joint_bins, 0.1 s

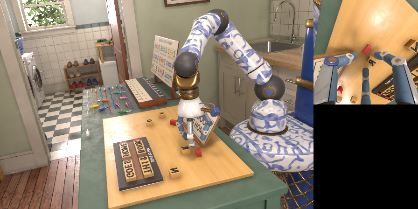R joints 35 36 76 107 -35 71 50, 413 148 69, -4 -1 -100, 100 6 -4, 46, tips 0 -31 147, 27 16 147, -27 15 146. Torso joints 413. Base. Camera 645 862 480, -16 -92 -35, -97 21 -11

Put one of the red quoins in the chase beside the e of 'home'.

124 127 125 128 130 127 135 83 128 128 128 128 128 128 128 128 128 128 128 128 128
